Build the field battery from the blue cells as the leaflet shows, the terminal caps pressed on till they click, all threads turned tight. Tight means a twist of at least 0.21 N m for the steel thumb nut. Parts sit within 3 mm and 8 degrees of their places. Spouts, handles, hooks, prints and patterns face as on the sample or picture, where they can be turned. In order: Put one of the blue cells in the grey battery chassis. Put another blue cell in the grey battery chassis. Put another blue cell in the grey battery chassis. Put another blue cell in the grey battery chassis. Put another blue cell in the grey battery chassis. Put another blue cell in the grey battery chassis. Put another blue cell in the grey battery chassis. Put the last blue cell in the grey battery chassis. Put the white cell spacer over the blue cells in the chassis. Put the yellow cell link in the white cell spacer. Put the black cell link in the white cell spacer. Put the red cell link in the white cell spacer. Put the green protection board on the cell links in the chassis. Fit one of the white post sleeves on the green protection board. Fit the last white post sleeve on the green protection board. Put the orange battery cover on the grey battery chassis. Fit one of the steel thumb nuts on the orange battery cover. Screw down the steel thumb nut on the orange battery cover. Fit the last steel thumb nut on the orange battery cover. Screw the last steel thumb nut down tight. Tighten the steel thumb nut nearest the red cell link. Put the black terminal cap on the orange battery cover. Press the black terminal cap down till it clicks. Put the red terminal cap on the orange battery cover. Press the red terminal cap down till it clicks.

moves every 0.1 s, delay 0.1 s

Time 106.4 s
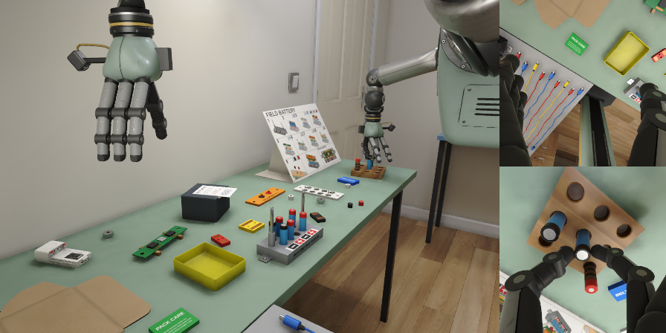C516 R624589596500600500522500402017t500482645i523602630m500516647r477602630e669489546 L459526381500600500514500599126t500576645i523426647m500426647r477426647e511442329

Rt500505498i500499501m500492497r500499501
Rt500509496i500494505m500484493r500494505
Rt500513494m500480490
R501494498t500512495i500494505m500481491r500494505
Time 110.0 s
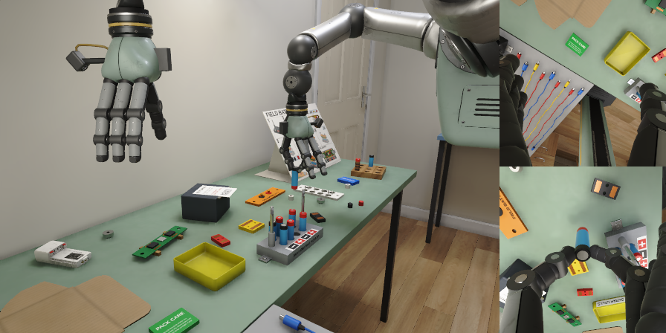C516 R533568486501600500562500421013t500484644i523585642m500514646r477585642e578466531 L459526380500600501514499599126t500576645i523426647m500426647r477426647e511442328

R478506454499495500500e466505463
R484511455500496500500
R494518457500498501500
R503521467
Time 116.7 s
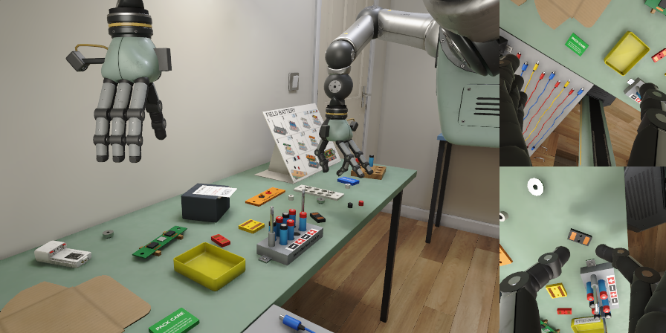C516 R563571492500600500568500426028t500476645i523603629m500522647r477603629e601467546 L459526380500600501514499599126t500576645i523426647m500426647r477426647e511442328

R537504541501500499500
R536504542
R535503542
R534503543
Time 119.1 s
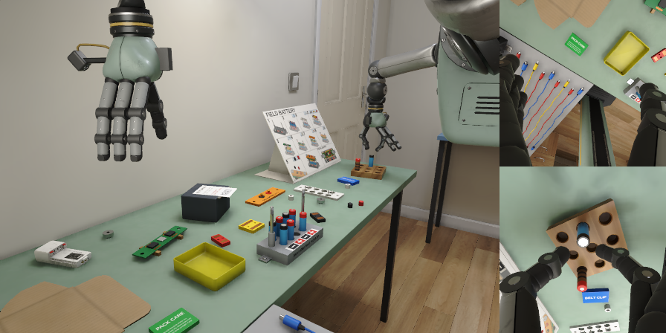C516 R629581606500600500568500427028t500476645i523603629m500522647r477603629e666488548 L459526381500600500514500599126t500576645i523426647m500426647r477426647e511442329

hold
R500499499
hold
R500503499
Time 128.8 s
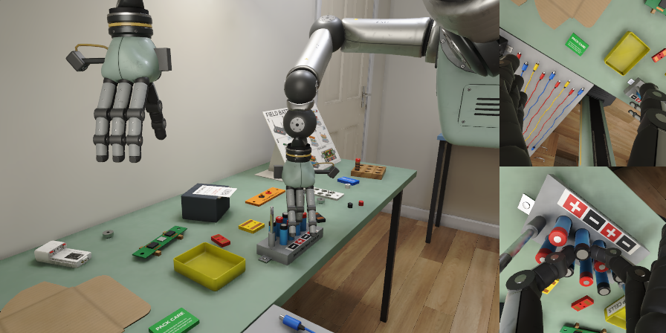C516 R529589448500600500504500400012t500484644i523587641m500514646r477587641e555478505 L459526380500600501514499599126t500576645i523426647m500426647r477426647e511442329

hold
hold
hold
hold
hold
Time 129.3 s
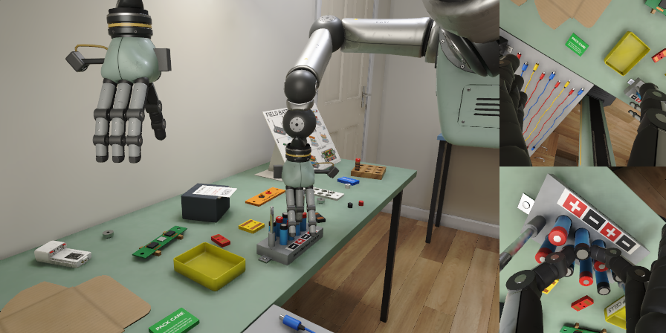C516 R529589448500600500504500400012t500484644i523587641m500514646r477587641e555478505 L459526380500600501514499599126t500576645i523426647m500426647r477426647e511442329

Rt500508497m500488495
Rt500502499m500497499
Rt500499500m500501500
hold
Rt500499500
Rt500499500m500501500
Rt500496500m500503500
Rt500493500i500506496m500507500r500506496
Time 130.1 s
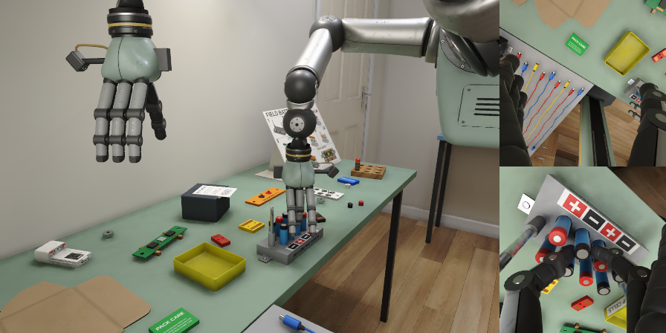C516 R529589448500600500504500400017t500482644i523587641m500516646r477587641e555478505 L459526380500600501514499599126t500576645i523426647m500426647r477426647e511442329

Ri500508494m500506500r500508494
Rt500496500m500504500
R502497501i500504497r500504497
R502488501i500504497r500504497
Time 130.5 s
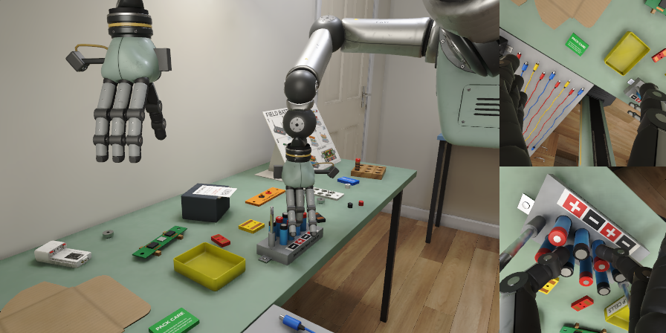C516 R529589448500600500504500400029t500476644i523592638m500522646r477592638e555478505 L459526380500600501514499599126t500576645i523426647m500426647r477426647e511442329

R501480500i500511491r500511491
R501476500i500509493r500509493
R502477500i500507494r500507494
R501486501
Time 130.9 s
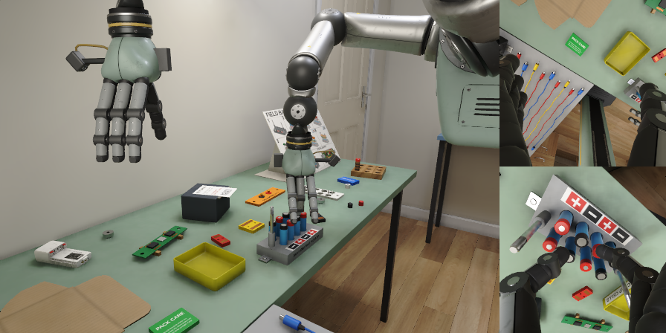C516 R529580448500600500504500400029t500476644i523600631m500522646r477600631e557474506 L459526380500600501514499599126t500576645i523426647m500426647r477426647e511442329

hold
hold
hold
hold
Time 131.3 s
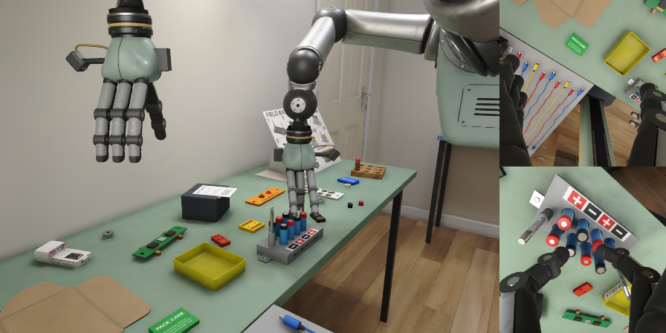C516 R529578448500600500504500400029t500476644i523602629m500522646r477602629e557472507 L459526380500600501514499599126t500576645i523426647m500426647r477426647e511442329

R502499500
R503500501
hold
hold
hold
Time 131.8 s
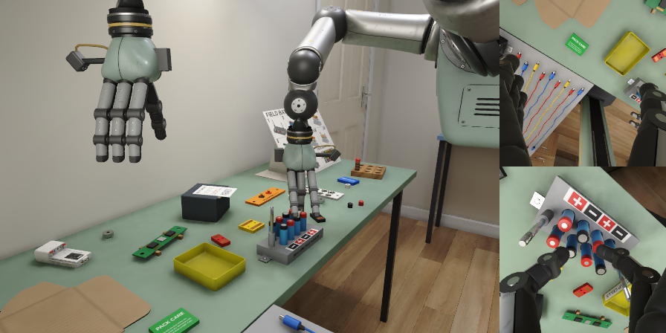C516 R530579448500600500504500400029t500476644i523602629m500522646r477602629e557472507 L459526380500600501514499599126t500576645i523426647m500426647r477426647e511442329

Rt500496502m500504501
Rt500482505m500518504
Rt500466505m500537504
Rt500455500m500542500
Rt500463497m500536496
hold
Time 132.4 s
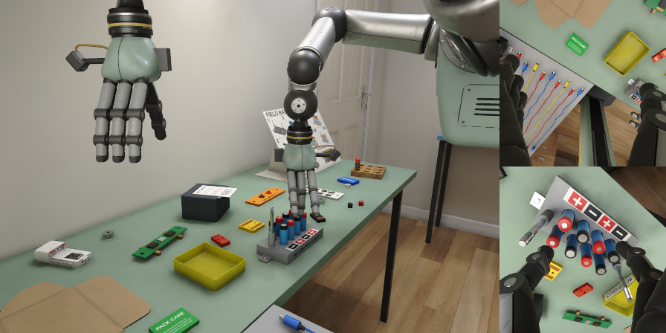C516 R530579448500600500504500400072t500457650i523602629m500546651r477602629e557472507 L459526380500600501514499599126t500576645i523426647m500426647r477426647e511442329

Rt500487496
hold
Rt500497499m500500499
R504501507500495500500t500502499m500496500
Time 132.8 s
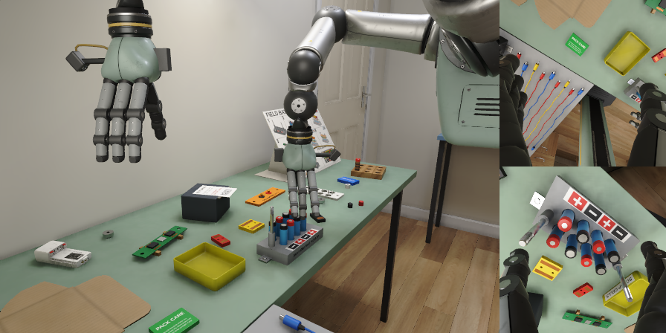C516 R530579448500600500504500400126t500426646i523602629m500573647r477602629e557472507 L459526380500600501514499599126t500576645i523426647m500426647r477426647e511442329

R507503517500487500500t500506499m500493500
R510504528500479500500t500510499m500490500
R513506537500472500500t500511499m500489500e516492523
R515507540500469500500t500509500m500489500
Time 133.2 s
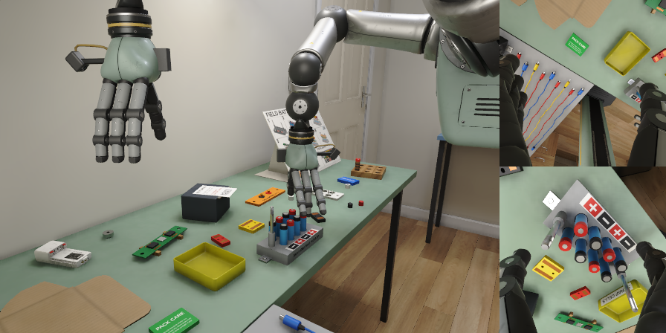C516 R532580455500600500523500403117t500431645i523602629m500566647r477602629e560471512 L459526380500600501514499599126t500576645i523426647m500426647r477426647e511442329

R515507541500469500500t500508500m500489500
R515507541500468500500t500506500m500489500
R515508541500467500500t500506500m500489500
R515508541501468500500t500507500m500489497e524504525
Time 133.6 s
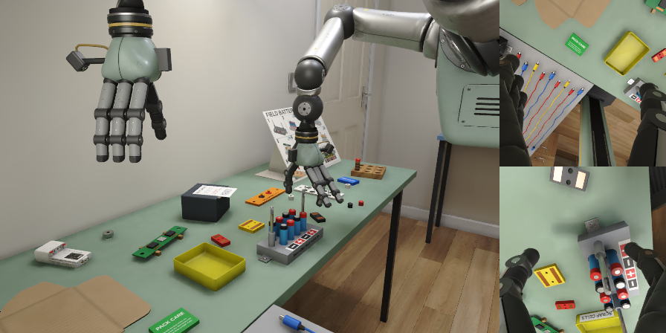C516 R538583473500600500565500424094t500441645i523602629m500553647r477602629e570468524 L459526380500600501514499599126t500576645i523426647m500426647r477426647e511442328

R515507541501468500500t500508500m500489493e530515531
R515508541500468499500t500508499m500495497e534519533
R516508541500468499500t500509499m500496496e534518528
R515508541501468500500t500509496m500499498e536518526
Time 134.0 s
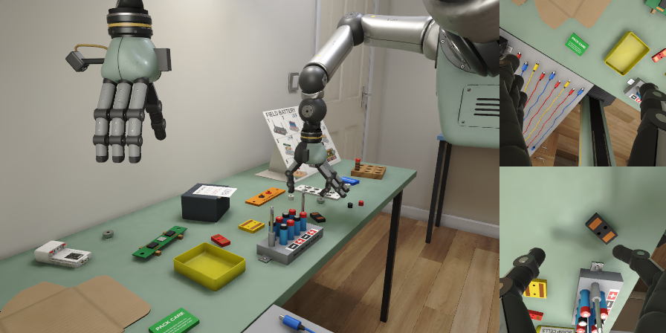C516 R544587490500600500593500463074t500448645i523602629m500540642r477602629e584473537 L459526380500600501514499599126t500576645i523426647m500426647r477426647e511442328

R515508541501468500500t500509493e535513522
R515507540500468500500t500500501m500495499e534511518
R515507540500467499500t500498502m500500499e532511515
R515508540500468500500t500502498m500499500e533513513
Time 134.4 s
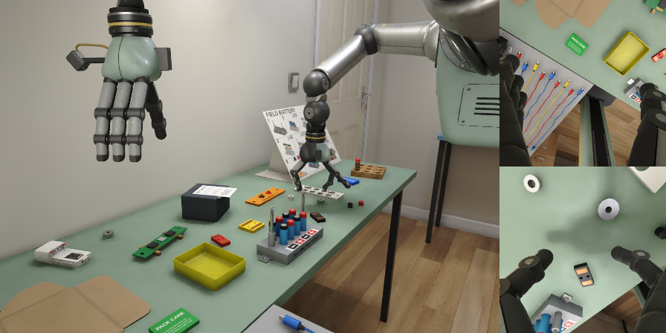C516 R550590506500600500600500505064t500457641i523602629m500539640r477602629e600479547 L459526380500600501514499599126t500576645i523426647m500426647r477426647e511442328

R515508540500468500500t500508497i500499501m500495499r500499501e530511510
R515507540500468500500t500513496i500496504m500488497r500496504e528508508
R514506539500469500500t500500499m500503501e525509506
R513505534501473500500t500498498i500501499m500506501r500501499e519505504
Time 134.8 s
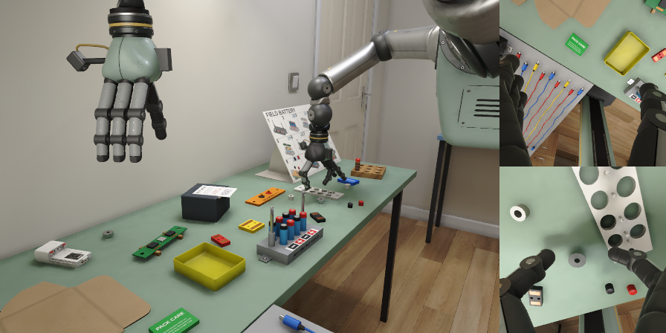C516 R556594524500600499586500552058t500460641i523602630m500535640r477602630e614483552 L459526380500600501514499599126t500576645i523426647m500426647r477426647e511442329

R510505526501478500500e511502502
R505503514500487500500
R502500505500495500500
hold
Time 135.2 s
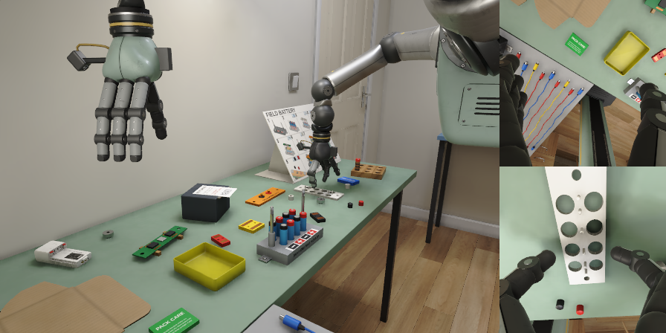C516 R561597538500600499560500580060t500461639i523602630m500538640r477602630e621485553 L459526381500600500514500599126t500576645i523426647m500426647r477426647e511442329

R501499499
hold
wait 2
R500499499
hold
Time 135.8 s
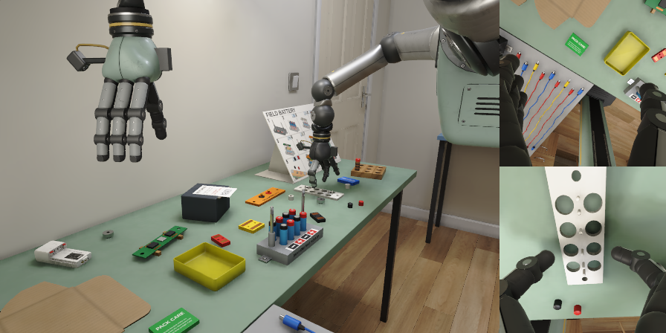C516 R561597538500600500560500580061t500460639i523602629m500538640r477602629e621485553 L459526380500600500514500599126t500576645i523426647m500426647r477426647e511442328

hold
R500506499
R500513499
R500516500
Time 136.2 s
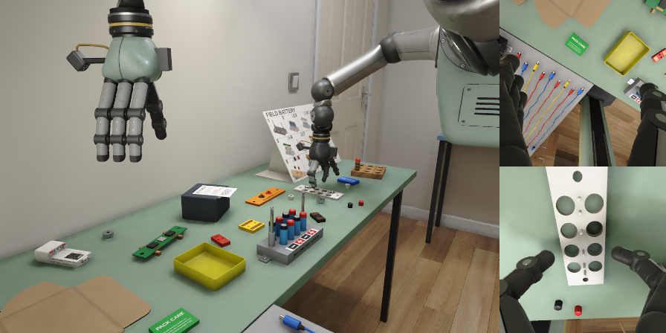C516 R561598538500600500560500580061t500460639i523602629m500538640r477602629e621485553 L459526380500600501514499599126t500576645i523426647m500426647r477426647e511442328

R500515500
R500511499
R501507499
R501503499e501506500
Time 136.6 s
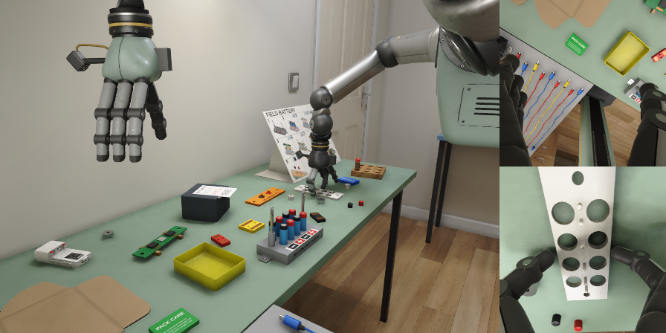C516 R560604538500600500560500580061t500460639i523602629m500538640r477602629e618488553 L459526381500600500514500599126t500576645i523426647m500426647r477426647e511442328

Re501505500
R502502500501500500500t500499500
hold
hold
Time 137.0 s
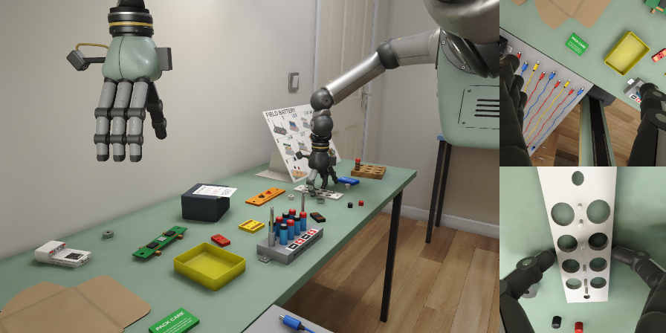C516 R560605538499600500560501580061t500460638i523602629m500539640r477602629e619490553 L459526380500600501514499599126t500576645i523426647m500426647r477426647e511442329

Rt500501498m500498498
R502503500t500505493m500495493
hold
Rm500496493
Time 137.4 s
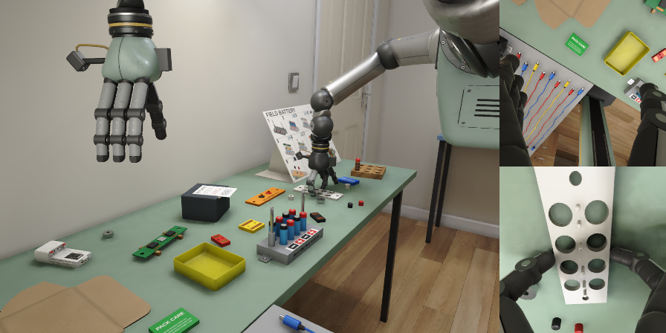C516 R560606538500600500560500580056t500462634i523602629m500536636r477602629e619490553 L459526380500600501514499599126t500576645i523426647m500426647r477426647e511442329

Rt500503502i500499501m500494501r500499501
Rt500507503i500495504m500486500r500495504
Rt500511502i500494505m500480498r500494505
Rt500512500i500494505m500480495r500494505
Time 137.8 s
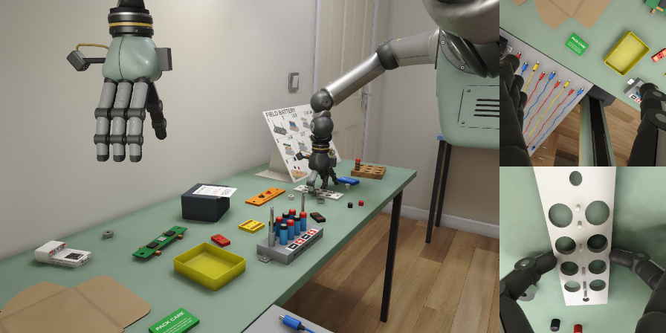C516 R560606538500600500560500580054t500463634i523600631m500535636r477600631e619490553 L459526380500600501514499599126t500576645i523426647m500426647r477426647e511442329

R501499500t500512496i500494505m500482493r500494505
R501500500t500508497i500494505m500489496r500494505
R501500500t500504498i500494504m500495498r500494504
R501499500t500502499i500500499m500497498r500500499
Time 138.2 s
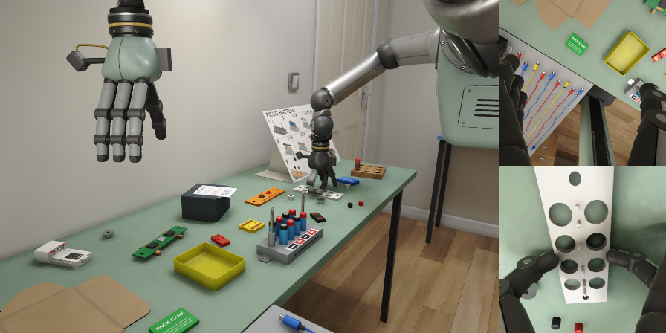C516 R560605538500600500560500580049t500465634i523594636m500532635r477594636e619490553 L459526380500600501514499599126t500576645i523426647m500426647r477426647e511442329

R502499500i500503497m500496498r500503497
R501497500t500503499i500500499m500494497r500500499
R501496500t500504498i500498502m500493497r500498502
R501495499500501500500t500506498i500496503m500493497r500496503
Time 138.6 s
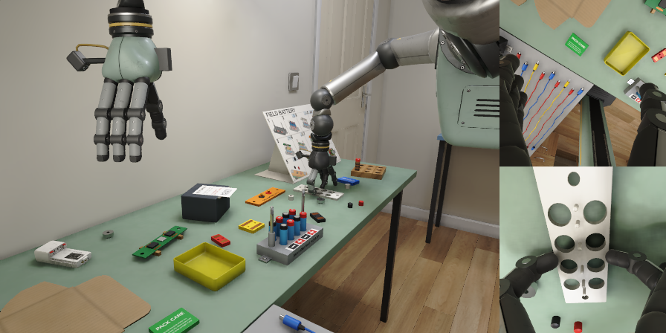C516 R560604538500600500560500580049t500465634i523593636m500531634r477593636e619489553 L459526381500600500514500599126t500576645i523426647m500426647r477426647e511442329

R501492499t500507497i500497502m500492496r500497502
R498489498500503500500i500497502m500491496r500497502
R491483492500509500500t500508497i500497502m500489496r500497502
R483477485500515500500i500497502m500488496r500497502
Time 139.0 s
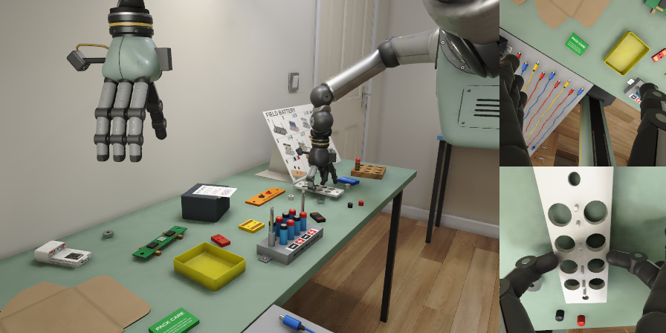C516 R560601537500600500563500578049t500465633i523589639m500532633r477589639e620488553 L459526381500600500514500599126t500576645i523426647m500426647r477426647e511442329

R475475478500519500500t500509496i500497502m500487495r500497502
R468477472500522500500
R465480470500523500500t500510496i500497501m500485494r500497501
R465482469500523500500
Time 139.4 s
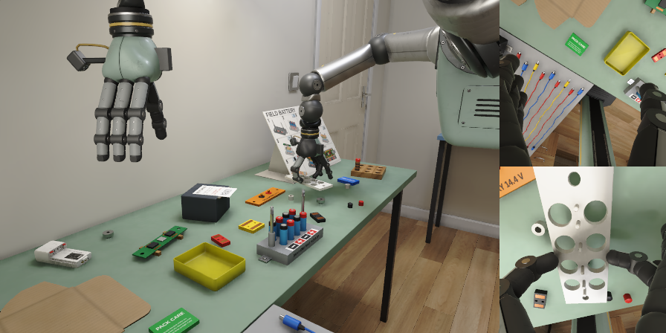C516 R547591527500600500583500555049t500465633i523586641m500532633r477586641e611486551 L459526380500600500514500599126t500576645i523426647m500426647r477426647e511442329

R466483467500523500500t500512496i500497502m500483494r500497502e460494484
R468483465500524500500t500512495i500495502m500483493r500495502e460494481
R471482463500524500500e462488479
R475483461500523501500e464482477
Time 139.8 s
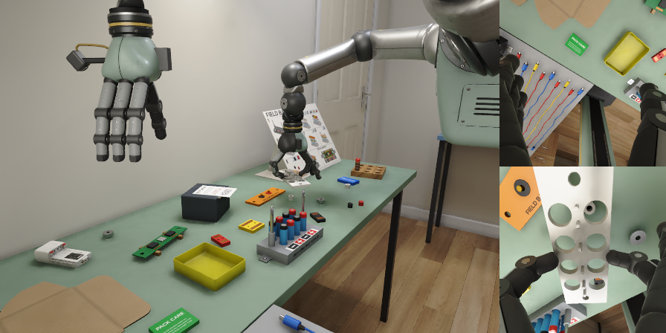C516 R534584515501600500596499527049t500465633i523583643m500532633r477583643e594483544 L459526380500600500514500599126t500576645i523426647m500426647r477426647e511442328

R478482459500523501500i500498501r500498501e466481475
R482483457500523500500e469484475
R487483455499523500500e472486474
R490482455499523501500e475483473
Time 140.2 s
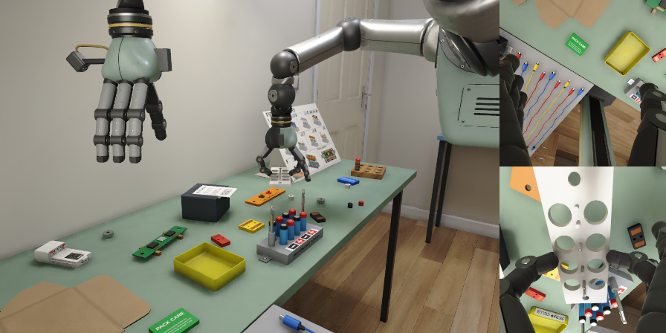C516 R523576494501600500599499487049t500465633i523579644m500532633r477579644e579476534 L459526380500600501514499599126t500576645i523426647m500426647r477426647e511442328

R493483454500524501500e476485472
R495485453500524500500e477490472
R495488454499523500500e478490470
R496493458499520500500e480493471
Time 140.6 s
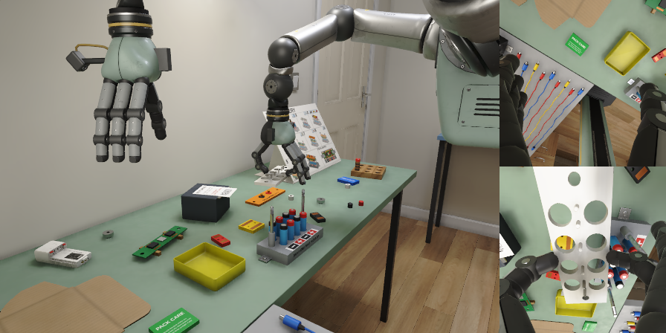C516 R519569474501600500588499453049t500465633i523578645m500532633r477578645e568469522 L459526380500600501514499599126t500576645i523426647m500426647r477426647e511442328

R497501469500513500500
R499508480
R501507491499501501500
R501502498
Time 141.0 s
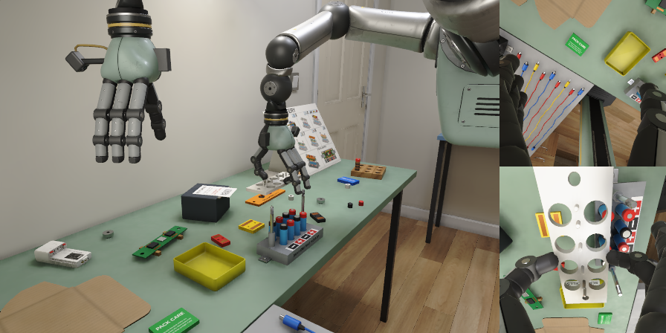C516 R517571461501600500580499440049t500465633i523578645m500532633r477578645e561468512 L458526380500600501514499599126t500576645i523426647m500426647r477426647e511442328

hold
R502499500500500500500
R502499499
R505499493
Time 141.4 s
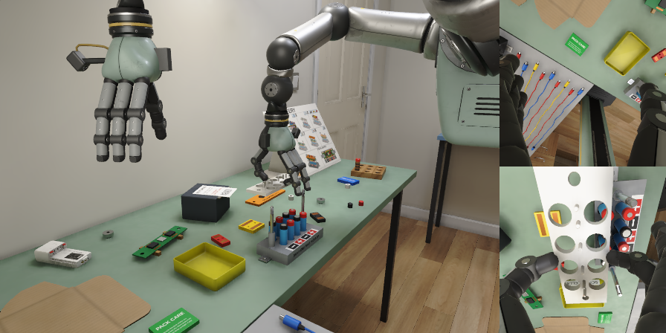C516 R517571461500600499580499440049t500465633i523578645m500532633r477578645e561469513 L459526380500600501514499599126t500576645i523426647m500426647r477426647e511442328

R509499487500501500500
R511499483
R512499482501500500500
R512499482
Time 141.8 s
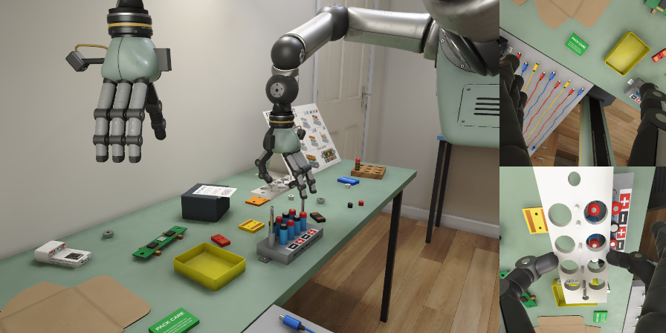C516 R520571455500600500579499439049t500465633i523578645m500532633r477578645e560470510 L459526380500600501514499599126t500576645i523426647m500426647r477426647e511442328

R511500482
R509502486500501499500
R507504492
R504502497500500500500
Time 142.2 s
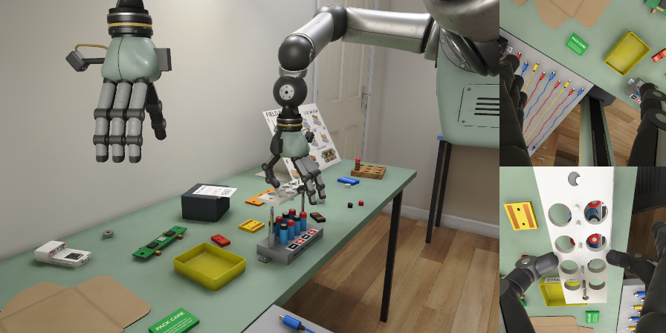C516 R524572448501600500579499438049t500465633i523578645m500532633r477578645e557470506 L459526380500600501514499599126t500576645i523426647m500426647r477426647e511442329

hold
hold
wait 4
R502500501
hold
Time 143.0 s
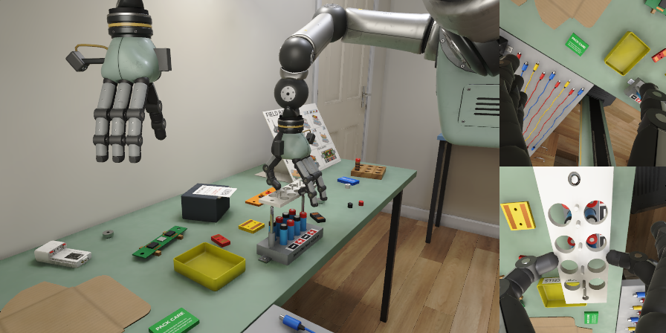C516 R525572447501600501579499439049t500465633i523578645m500532633r477578645e557471506 L459526380500600501514499599126t500576645i523426647m500426647r477426647e511442329

Rt500513494i500499500m500483494r500499500
hold
R501500500
R501502500
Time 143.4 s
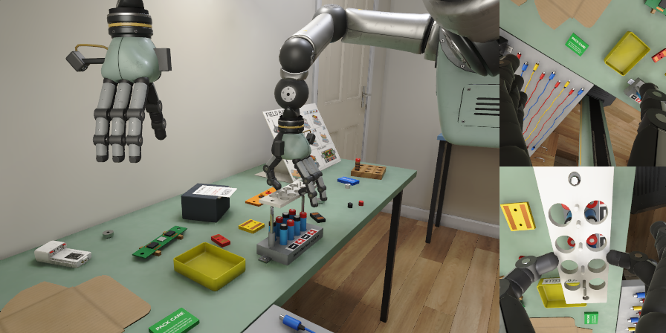C516 R525572448501600501579499439049t500465633i523577645m500532633r477577645e557471506 L459526380500600501514499599126t500576645i523426647m500426647r477426647e511442329

R501504500
R501505500
R501505501
R501505501
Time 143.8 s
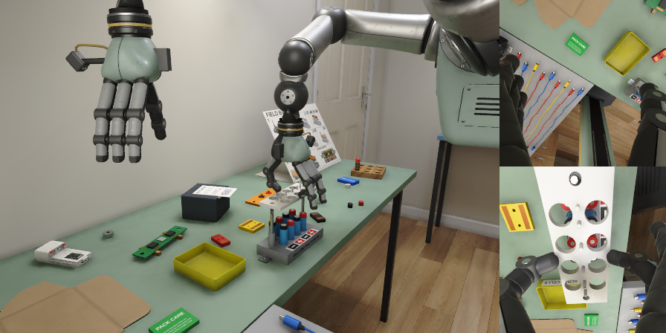C516 R525574447501600501579499439049t500466632i523577645m500533634r477577645e556472505 L459526380500600501514499599126t500576645i523426647m500426647r477426647e511442329

R501504500
R501504500
R501505500
R502505500
